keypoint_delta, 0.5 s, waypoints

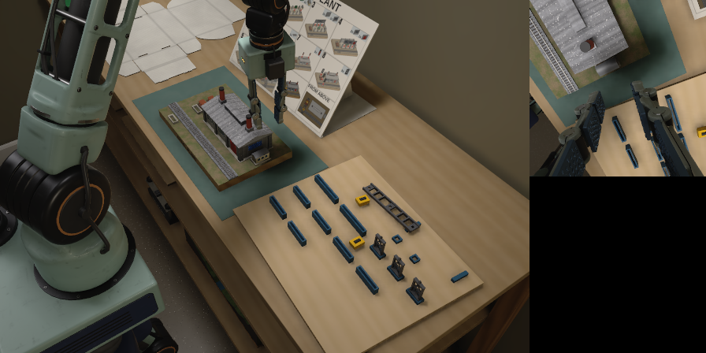R -8 705 838, 0 100 0, 93 0 37, 35. Base. Camera 871, -2 73 68, 100 2 0

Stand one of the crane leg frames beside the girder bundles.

R588520402497500532501500465
